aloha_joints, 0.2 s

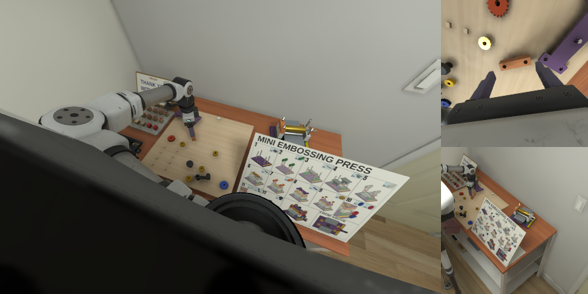R joints -85 103 109 95 78 71 -128, 646 348 72, -1 0 -100, 84 54 -1, 85. Torso joints 682. Base. Head 22 56. Camera 236 27 641, 52 21 -83, 37 -93 0
[-1.479, 1.798, 1.910, 1.657, 1.354, 1.232, -2.236, 0.77, 0.682, 0.000, 0.000, 0.000, 0.383, 0.978]

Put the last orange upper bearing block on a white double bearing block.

[-1.474, 1.782, 1.927, 1.656, 1.373, 1.212, -2.248, 0.77, 0.682, 0.000, 0.000, -0.001, 0.383, 0.978]
